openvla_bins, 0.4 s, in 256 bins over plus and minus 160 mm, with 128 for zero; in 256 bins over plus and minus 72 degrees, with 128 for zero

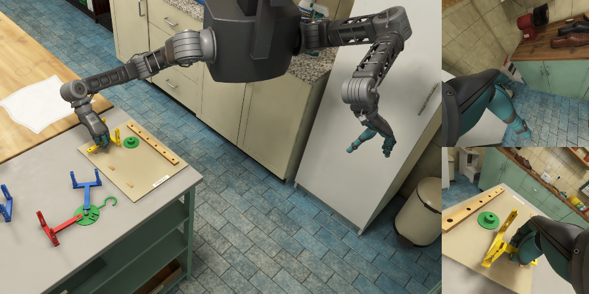R -453 -18 1523, -7 69 72, 72 54 -44, 11, tips 14 32 125, 24 57 126, 6 59 125, -10 40 63. L 446 13 1199, -15 74 66, -99 -9 -12, 96, tips 15 12 123, 21 -106 124, 4 -106 125, -13 -107 122. Base. Camera 1149, 8 -69 -72

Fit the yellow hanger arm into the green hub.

137 121 78 127 137 137 1 128 128 128 128 128 128 128 128 128 128 128 126 128 128 128 128 128 128 255 128 128 128 128 128 128 128 128 128 128 128 128 128 128 128
